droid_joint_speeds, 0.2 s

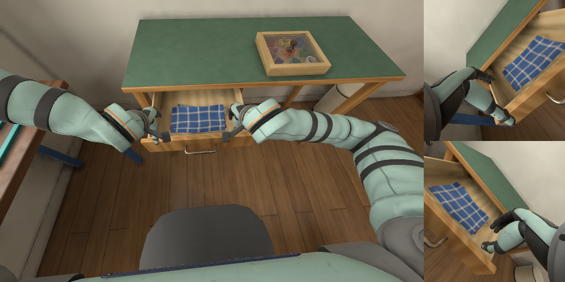R joints 59 50 -51 137 70 -122 118, 453 -111 845, 8 1 -100, 99 8 8, 32, tips 13 17 105, 18 62 105, 3 62 105. L joints 114 62 -113 139 63 -83 141, 453 139 844, 5 0 -100, -100 0 -5, 81, tips 13 11 103, 18 -88 105, 4 -89 105. Torso joints 163. Base. Head -5 50. Camera 190 -7 1255, 44 -6 -90, -9 -100 2

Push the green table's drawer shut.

[0.00, 0.00, 0.00, -0.02, -0.01, 0.02, -0.02, 0.59, 0.000, 0.000, 0.000, 0.000, 0.000, 0.000, 0.000, 0.000, 0.000, -0.01, 0.00, 0.00, -0.02, 0.00, 0.02, -0.02, 0.00, 0.000, 0.000, 0.000, 0.000, 0.000, 0.000, 0.000, 0.000, 0.000, 0.000, 0.000, 0.000, 0.00, 0.00, 0.00]
